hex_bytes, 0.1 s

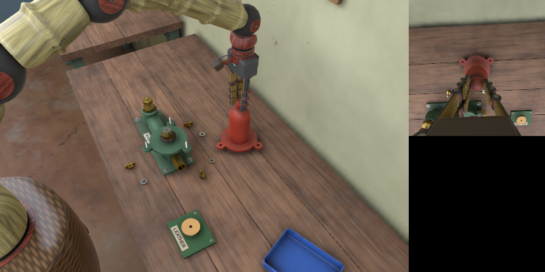R 89 715 834, 0 100 0, 46 0 -89, 31. Camera 902, -3 72 69, 100 3 0

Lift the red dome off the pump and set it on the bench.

801801824800800800D67
